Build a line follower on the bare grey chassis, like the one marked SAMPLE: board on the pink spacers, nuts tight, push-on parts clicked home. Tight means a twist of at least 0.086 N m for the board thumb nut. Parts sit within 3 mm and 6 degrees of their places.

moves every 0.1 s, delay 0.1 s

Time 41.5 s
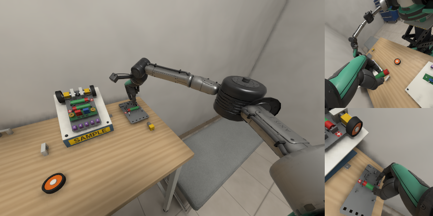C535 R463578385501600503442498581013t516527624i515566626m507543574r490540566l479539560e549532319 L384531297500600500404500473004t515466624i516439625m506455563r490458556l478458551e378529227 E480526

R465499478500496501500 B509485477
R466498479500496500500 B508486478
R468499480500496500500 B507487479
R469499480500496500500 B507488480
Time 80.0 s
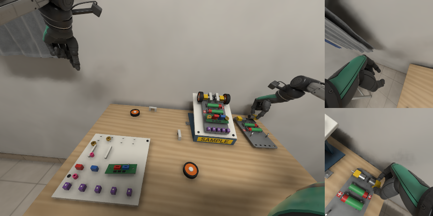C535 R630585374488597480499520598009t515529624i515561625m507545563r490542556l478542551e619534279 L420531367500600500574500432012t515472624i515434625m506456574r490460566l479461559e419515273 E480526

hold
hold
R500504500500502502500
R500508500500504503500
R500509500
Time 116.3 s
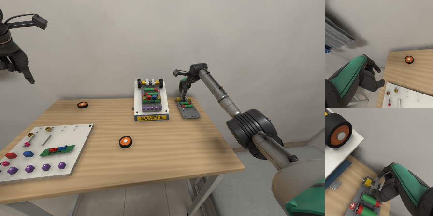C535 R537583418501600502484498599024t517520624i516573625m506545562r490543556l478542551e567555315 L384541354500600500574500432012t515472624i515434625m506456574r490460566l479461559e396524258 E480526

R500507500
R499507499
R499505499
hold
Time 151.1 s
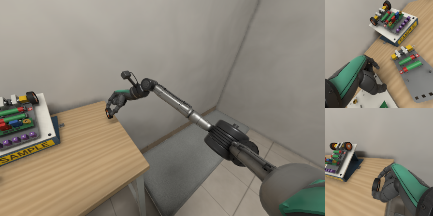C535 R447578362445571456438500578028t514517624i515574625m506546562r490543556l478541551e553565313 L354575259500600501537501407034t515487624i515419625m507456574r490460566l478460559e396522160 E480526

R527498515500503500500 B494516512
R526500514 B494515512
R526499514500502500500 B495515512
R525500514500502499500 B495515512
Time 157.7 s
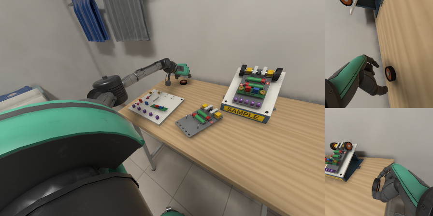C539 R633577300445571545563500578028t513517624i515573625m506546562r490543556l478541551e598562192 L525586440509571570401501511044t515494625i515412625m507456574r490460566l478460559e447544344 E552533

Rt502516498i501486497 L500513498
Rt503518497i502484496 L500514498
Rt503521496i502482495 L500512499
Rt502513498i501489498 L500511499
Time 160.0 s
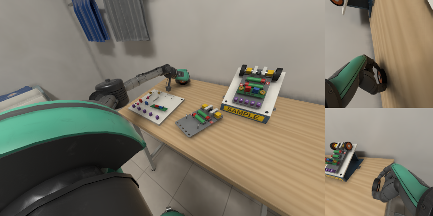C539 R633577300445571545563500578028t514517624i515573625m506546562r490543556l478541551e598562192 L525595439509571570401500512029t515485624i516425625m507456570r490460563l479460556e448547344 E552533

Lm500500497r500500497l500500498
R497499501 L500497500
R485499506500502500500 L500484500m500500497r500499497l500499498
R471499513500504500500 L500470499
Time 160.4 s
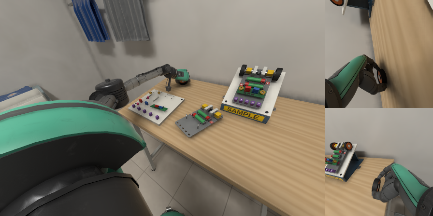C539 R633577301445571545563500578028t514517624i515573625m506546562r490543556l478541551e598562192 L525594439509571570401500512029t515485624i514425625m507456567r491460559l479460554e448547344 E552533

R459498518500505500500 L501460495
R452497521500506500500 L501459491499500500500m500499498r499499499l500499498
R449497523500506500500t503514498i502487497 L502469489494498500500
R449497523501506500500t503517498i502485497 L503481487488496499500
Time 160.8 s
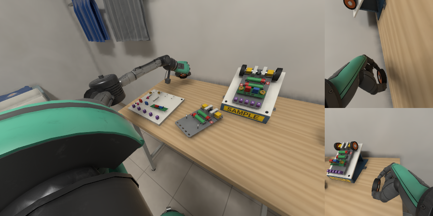C539 R618576308448571548568500573028t514517624i515573625m506546562r490543556l478541551e597565190 L525580437509571570401500512029t516485624i514425625m507456564r490459557l479459552e445542344 E552533

R449498523500507500500t502519497i502483496 L504489484484494499500t501475494r500499499
R449499523500507500500t501517497i502485497 L504492482483493499500
R449497523500507500500t501513498i502488498 L504495479482494500500e504493501
R449497523500508500500t500512498i501489498 L504497478482494500500e504494501
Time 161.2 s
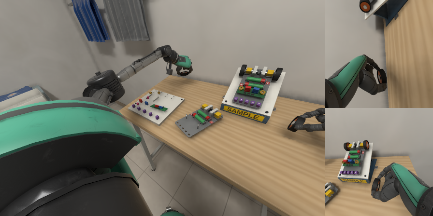C539 R597576318453571553575499566027t515517625i515573625m506546562r490543556l478541551e595569194 L526574430505584555400503504030t515485624i514425625m507455563r490458556l478458551e446540344 E552533

R449497523500508500500 L505498477482494499500e503495501
R449498523500508500500 L505499477482494499500
R449498523500508500500t501512498e482507536 L504498477482493499500
R450500523500508500500e479505536 L504498477482493499500
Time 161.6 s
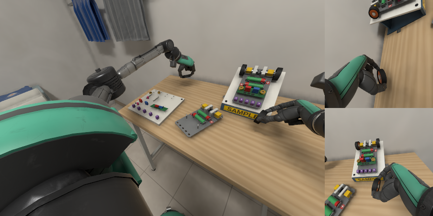C539 R578575326459571557581499559027t515517625i515573625m506546562r490543556l478541551e589573207 L527574421502594534400503496030t515485624i514425625m507455563r490458556l478458551e447537345 E552533

R454512520500507499500e477508530 L504499477482494499500
R462525516500506499500e477512521 L505499477482494499500
R477533510t501514498i502487497e483514508 L505499477483494498500
R491532504t501512498i502488498e490512498 L504499477483494496500
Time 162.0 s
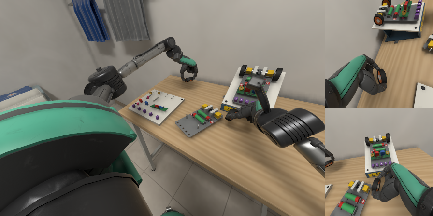C539 R557580336466571562587499549028t515517625i514573625m506546562r490543556l478541551e580577220 L529574409501600506401502484030t515485624i514425625m507455563r490458556l478458551e448537345 E552533

R499520500t501514498i502487498e496508495 L503500477483494495500t500475495r500499500
R500507499t501512498i502489498e499503497 L503500477483494494500
Rt499514498i501487497e500501499 L502501477483494494500
Rt499516497i501484496 L502501477483493494500
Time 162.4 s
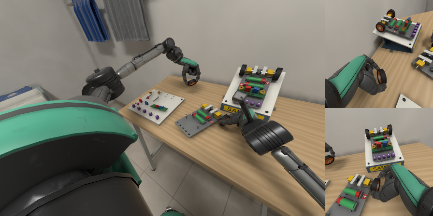C539 R554588338467571563588498548028t516517625i516573625m506546562r490543556l478541551e577580219 L531574398508598482403503475030t514485624i514425625m507455563r490457556l478458551e445538344 E552533

Rt499519497i501482496 L503501477483493494500
Rt500521496i502480495 L503500477483494494500
Rt500524495i503478494 L503501478483494494500
Rt500526494i503475493 L502503479483494494500
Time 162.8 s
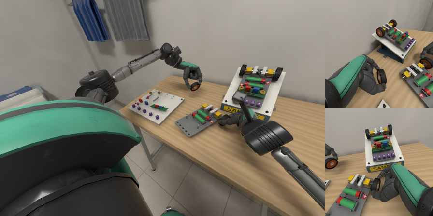C539 R554588338467571563588498548027t516517625i515573625m506546562r490543556l478541551e577580219 L532574389517591463406504466030t514485624i514425625m507455563r490457556l478458551e440539343 E552533

L501506481483493494500
L502509483484494494500
L502515484488495495500
L502521486492497497500
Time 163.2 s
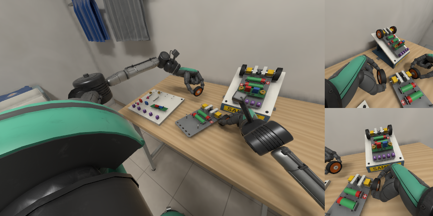C539 R554588338467571563588498548026t516518625i515572625m506546562r490543556l478541551e578580219 L534576379530576442410502456030t514485624i514425625m507455563r490457556l478458551e435540341 E552533

L501528490
L501530495
L500520498499500500500
L500507500
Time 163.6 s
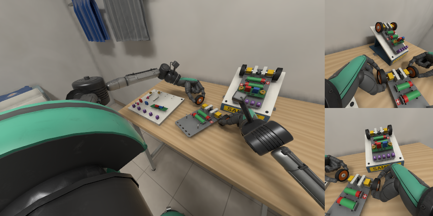C539 R554588338467571563588498548026t516518625i515572625m506546562r490543556l478541551e578580219 L535586374534571438412501453030t514485624i514425625m507455563r490457556l478458551e434542340 E552533

hold
hold
R501505500499501500500
R501508502498502500500 L500500500
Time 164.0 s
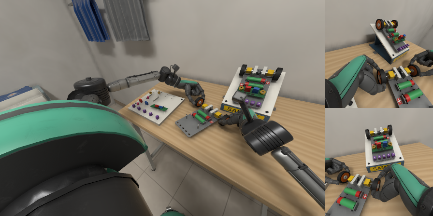C539 R554588338467571563588498548026t516518625i515572625m506546562r490543556l478541551e578580219 L535588374534570437412501453030t514485624i514425625m507455563r490457556l478458551e434542340 E552533

R501510502497502499500 L501503498500499500500
R501511502496502499500t497525494 L502505497500498499500
R500511504 L503504496
R499511506 L503502496
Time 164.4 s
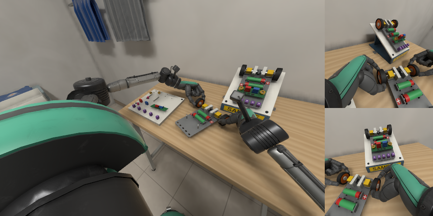C539 R555588339469572563589498546027t518517625i515572625m506546562r490543556l478541551e577580221 L535589373535570438412501452030t514485624i514425625m507455563r490457556l478458551e434542340 E552533

R498511507t499526493i503476493 L503501496t503474495
R497511507 L503501497
hold
L501500500
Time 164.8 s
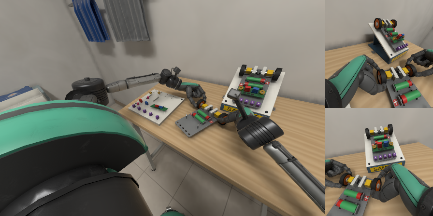C539 R554589341469572562589499545027t520517624i515573625m506546562r490543556l478541551e576579223 L536589371536570438413502452030t514485624i514425625m507455563r490457556l478458551e433542340 E552533

hold
hold
R500510501501499501500
R501510499503498503500
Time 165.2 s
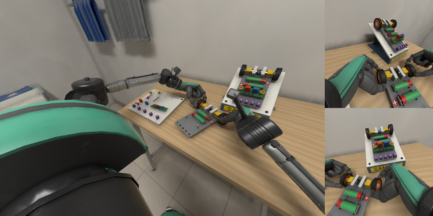C539 R554589341470572562589498545027t520518624i515573625m506546562r490543556l478541551e575579223 L536589371536570438413502451030t514485624i514425625m507455563r490457556l478458551e433542340 E552533

R502509498505497504500
R503508498505497504500
R503508498505497504500e504505486
R503507497505497504500e504504486
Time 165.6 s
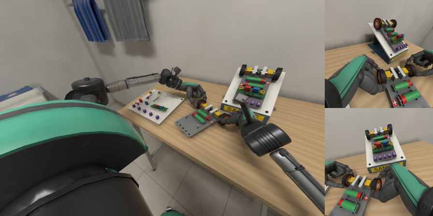C539 R554589340464566566587499549027t520518624i515573625m506546562r490543556l478541551e576582218 L536589371536570438413502452030t514485624i514425625m507455563r490457556l478458551e432542340 E552533

R503506497506497503500e502505486
R503505498506498503500e501505488
Re500504492
R502504499
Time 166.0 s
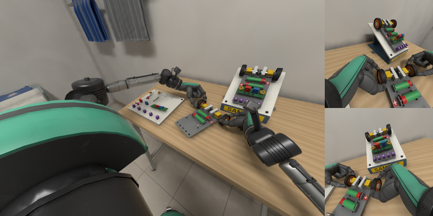C539 R555589339459559570586498552027t520518624i515572625m506546562r490543556l478541551e578583213 L536589371536570438413502452030t514485624i514425625m507455563r490457556l478458551e432542340 E552533

hold
hold
R501503500499499499500
R501503501498499499500
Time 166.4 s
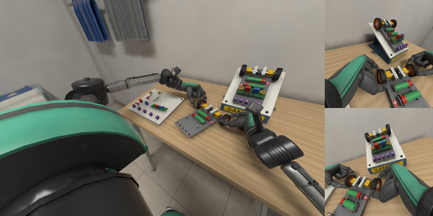C539 R555589338458557571585499552027t520518624i515572625m506546562r490543556l478541551e578584212 L536589371536570438413502452030t515485624i514425625m507455563r490457556l478458551e433542340 E552533

R500503503498499499500
R499503504
R498503505
R497503506
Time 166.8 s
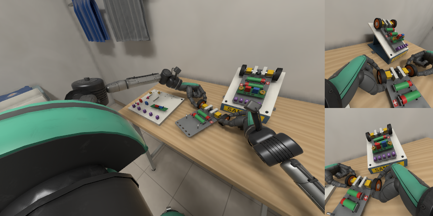C539 R555589339458558569585498553027t520518624i515572625m506546562r490543556l478541551e578583213 L536589371536570438413502451030t515485624i514425625m507455563r490457556l478458551e433542340 E552533

hold
hold
hold
R501505499502500501500
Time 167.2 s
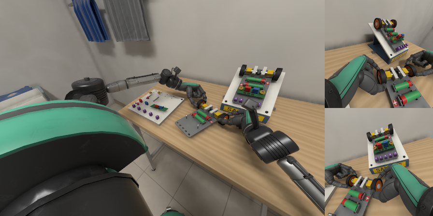C539 R554588340458558569585498553027t520518624i515572625m506546562r490543556l478541551e577583215 L536589371536570438413502451030t515485624i514425625m507455563r490457556l478458551e432542340 E552533

R502505498504500503500
R503505497505501503500
R503505496505501503500
R503505496505500503500
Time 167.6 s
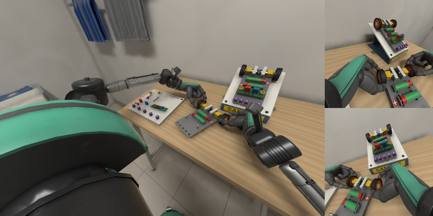C539 R555589339456553572585498553027t519518624i515572625m506546562r490543556l478541551e577585212 L536589371536570438413502452030t515485624i514425625m507455563r490457556l478458551e433542340 E552533

R503504497505500503500
R503504498503501502500
hold
R501503500
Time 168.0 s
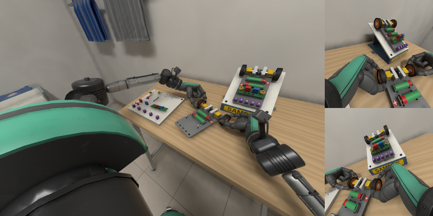C539 R556589338455547576585498552027t520518624i515572625m506546562r490543556l478541551e576587208 L536589371536570438413502452030t515485624i514425625m507455563r490457556l478458551e433542340 E552533

R501503500
R501503500499500500500
R501503500498500499500
R500502501496500498500
R500502502495500497500
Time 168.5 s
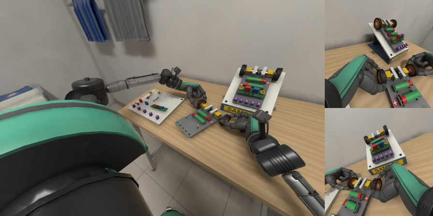C539 R556589338455547576585498552027t520518624i515572625m506546562r490543556l478541551e576587208 L536589371536570438413502452030t515485624i514425625m507455563r490457556l478458551e432542340 E552533

R500502502495500497500e505493507
R499502503
R499503504
R498503505499500500500
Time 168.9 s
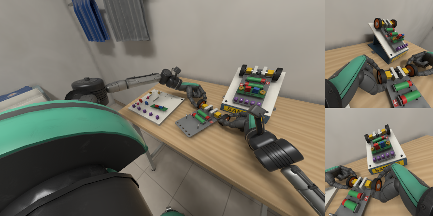C539 R555589339457553573585498552026t519518624i515572625m506546562r490543556l478541551e577585211 L536589371536570438413502451030t515485624i514425625m507455563r490457556l478458551e432542340 E552533

R498503506
R498503505
hold
hold
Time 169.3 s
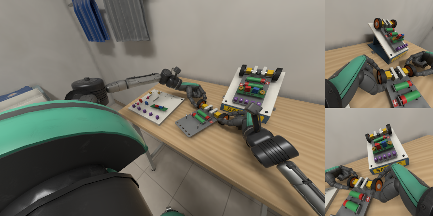C539 R554589340456553573585499552027t519518624i515572625m506546562r490543556l478541551e576585213 L536589371536570438413502451030t515485624i514425625m507455563r490457556l478458551e432542340 E552533

R501504499502500501500
R503505496505501503500
R504505495507501504500
R504505495507501504500
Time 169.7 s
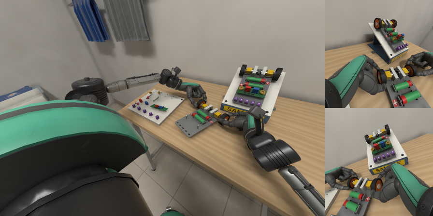C539 R555589340456550575586499552026t519518624i515572625m506546562r490543556l478541551e576586211 L536589371536570438413502452030t515485624i514425625m507455563r490457556l478458551e432542340 E552533

R503504497
R502503498501500501500
hold
hold
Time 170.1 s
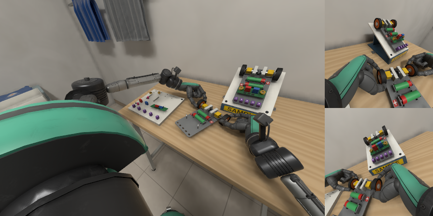C539 R555589338454543578586498551026t519518624i515572625m506546562r490543556l478541551e574589207 L536589371536570438413502452030t515485624i514425625m507455563r490457556l478458551e432542340 E552533

R501503501498500499500
R500502501496500498500
R500502501495500497500
R500502501495501497500
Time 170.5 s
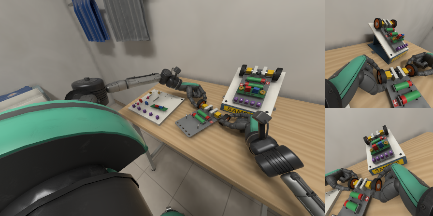C539 R555589338455546577586498551026t519518624i515572625m506546562r490543556l478541551e575588208 L536589371536570438413502452030t515485624i514425625m507455563r490457556l478458551e432542340 E552533

R499502503
R498503504498500499500e501496506
R498503505
R498503505499500500500
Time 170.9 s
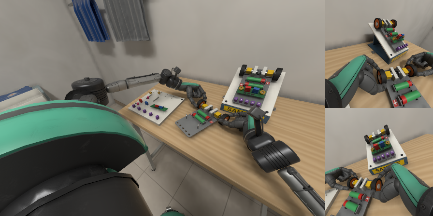C539 R555589339456550575586498551026t519518624i515572625m506546562r490543556l478541551e575587210 L536589371536570438413502451030t515485624i514425625m507455563r490457556l478458551e432542340 E552533

R498503504 Lt501474495
hold
hold
R501504499502500501500
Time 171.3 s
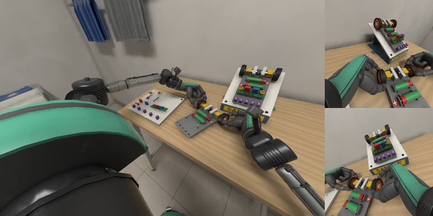C539 R554589340456550575586498551026t519518624i515572625m506546562r490543556l478541551e575586212 L536590371536570438413502451030t514485624i514425625m507455563r490457556l478458551e433542340 E552533

R503505496504500503500
R504505494505501503500t499526494
R503504495505501503500
R502504497503500502500
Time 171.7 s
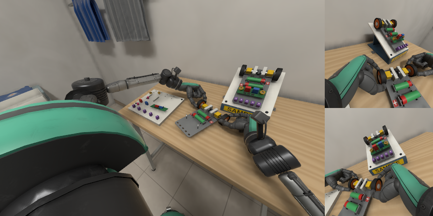C539 R555589339455543578586498550026t519518624i515572625m506546562r490543556l478541551e574588208 L536590371536570438413502452030t514485624i514426625m507455563r490457556l478458551e433542340 E552533

hold
hold
hold
R501503500497500499500
R501502501495500498500
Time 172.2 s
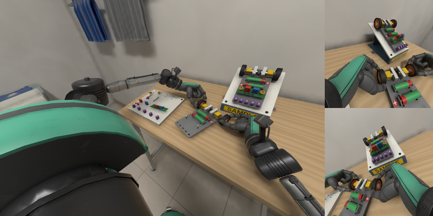C539 R555589338454541579586498551026t519518624i515572625m506546562r490543556l478541551e574589207 L536590371536570438413502452030t514485624i514426625m507455563r490457556l478458551e433542340 E552533

R500502501494500497500
R499502501494500497500
R499502503495500497500
R498503505
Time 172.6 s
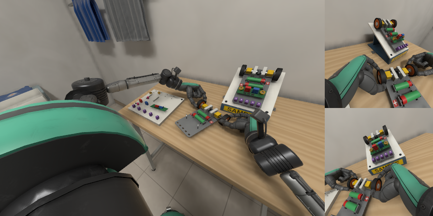C539 R555589338456548576586499551026t519518624i515572625m506546562r490543556l478541551e575587209 L536590371536570438413502451030t514485624i514426625m507455563r490457556l478458551e433542340 E552533

R497503505499500500500
R498503505
hold
R499503502 Lt503474495
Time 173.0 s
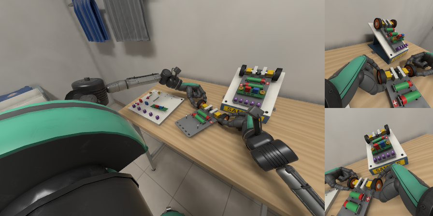C539 R555589340457550575586499551026t519518624i515572625m506546562r490543556l478541551e575587212 L536590371536570438413502451030t514485624i514425625m507455563r490457556l478458551e433542340 E552533

hold
hold
R501504499501500501500
R502504496503500502500e501503492
R503504495504500503500
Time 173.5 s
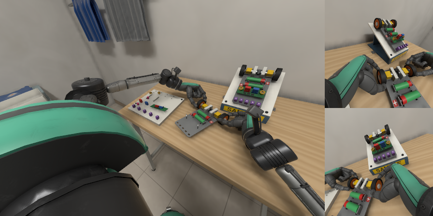C539 R554589340457550575586499551026t519518624i515572625m506546562r490543556l478541551e575587211 L536590371536570438413502451030t514485624i514426625m507455563r490457556l478458551e433542340 E552533

R504504495504500502500
R503504496503500501500
hold
hold
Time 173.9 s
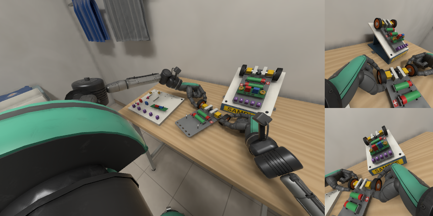C539 R556589338455543578586498551026t520518624i515572625m506546562r490543556l478541551e575588207 L536589371536570438413502452030t514485624i514426625m507455563r490457556l478458551e433542340 E552533

hold
R500502501497500499500
R500502501495500498500
R500502501494499497500
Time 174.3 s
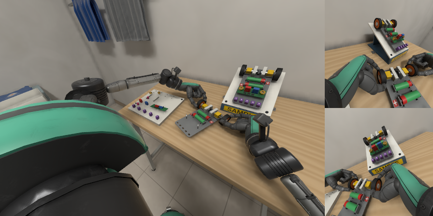C539 R556589338455544578586498551026t520518624i515572625m506546562r490543556l478541551e575588207 L536589371536570438413502451030t514485624i514426625m507455563r490457556l478458551e433542340 E552533

R500502501494499497500
R500502501494499497500
R500502501494500497500
R499502502496500498500
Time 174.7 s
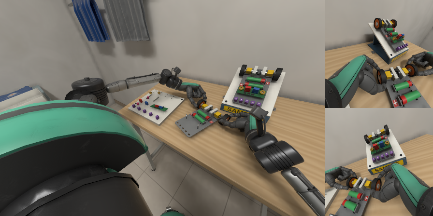C539 R555589338456551574586499552026t520518624i515572625m506546562r490543556l478541551e577586210 L536590371536570438413502451030t514485624i514426625m507455563r490457556l478458551e432542340 E552533

R498502504
R498503505
R498503505
R498503503
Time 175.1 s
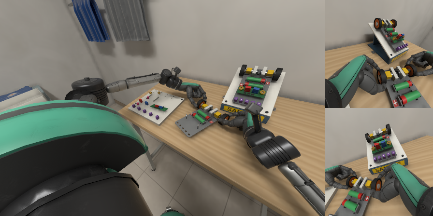C539 R555589340457554572586499552026t520518624i515572625m506546562r490543556l478541551e577585212 L536590371536570438413502451030t514485624i514426625m507455563r490457556l478458551e432542340 E552533

R499503502
hold
hold
hold
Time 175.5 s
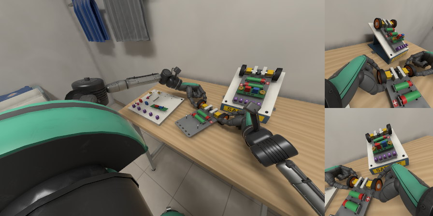C539 R554589340457554572586499552026t520518624i515572625m506546562r490543556l478541551e576585213 L536589371536570438413502451030t514485624i514426625m507455563r490457556l478458551e432542340 E552533

R501503500t499519496i502482496
Rt500507499i501494499
Rt500499500i500501500
Ri500501500
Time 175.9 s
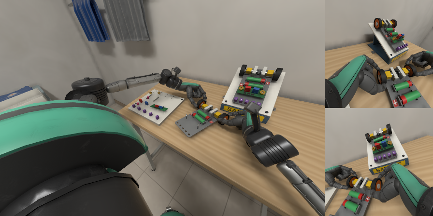C539 R555589340457554572586499552027t520517624i515573625m506546562r490543556l478541551e576585213 L536589371536570438413502452030t514485624i514426625m507455563r490457556l478458551e432542340 E552533

Rt499499500i500501500
Rt499498500i500502500
Rt498495500i500506500m500499502r500499501l500499501
Rt496492500i500511500m500498506r500499502l501498503
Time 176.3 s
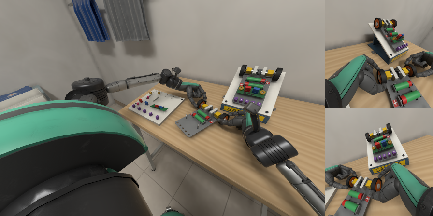C539 R554589340457555572586499552031t521515624i515575625m506546562r490543556l478541551e576585213 L536590371536570438413501452030t514485624i514426625m507455563r490457556l478458551e432542339 E552533

Rt495493500i500508500m500498507r500498506l501498505
Rt496497500m500499507r500499504
Rt498500500m500500506r500499507 L500500500
Rr500499505l500500502
